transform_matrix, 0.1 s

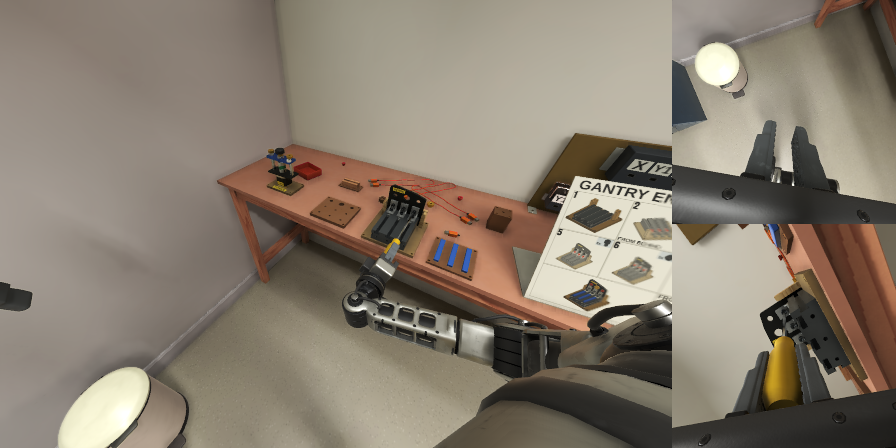R 452 -356 71, 56 -83 0, 27 18 -94, 25. L 387 250 312, 38 0 -93, 0 -100 0, 18. Base. Camera 118 -35 537, 70 -31 -64, -41 -91 0
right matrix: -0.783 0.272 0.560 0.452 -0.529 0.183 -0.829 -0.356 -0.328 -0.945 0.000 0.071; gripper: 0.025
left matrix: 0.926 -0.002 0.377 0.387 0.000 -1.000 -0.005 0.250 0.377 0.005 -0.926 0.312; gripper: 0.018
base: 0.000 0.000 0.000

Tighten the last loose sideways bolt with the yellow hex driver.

right matrix: -0.809 0.181 0.560 0.454 -0.546 0.123 -0.829 -0.359 -0.218 -0.976 -0.001 0.071; gripper: 0.015
